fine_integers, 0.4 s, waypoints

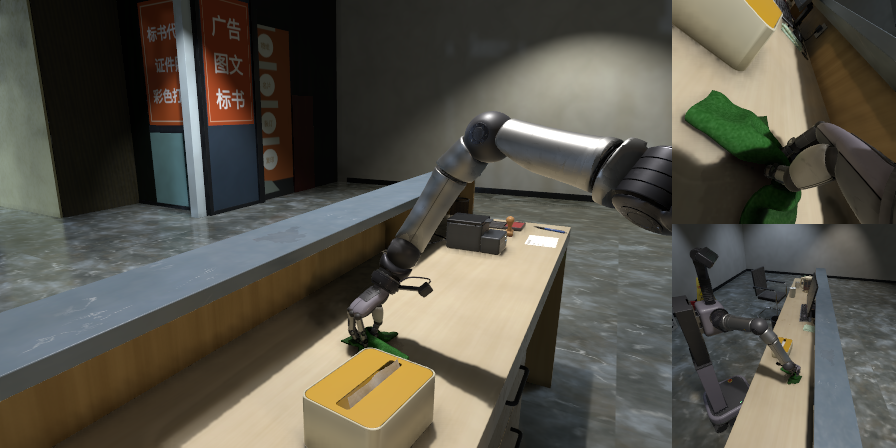R 394 -492 16, 0 0 -100, 98 22 0, 2, tips 15 27 105, 18 43 106, 1 42 105, -11 38 102. Camera 656 336 481, -23 -94 -24, -97 24 -1
39377,-49182,1561,19676,24482,22,249,1470,2742,10490,1794,4331,10587,141,4169,10528,-1080,3811,10213

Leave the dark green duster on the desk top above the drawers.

24174,-57855,1259,19697,24491,-25,0,1652,6074,8835,1491,2112,9452,432,3180,9960,-1056,3820,10168
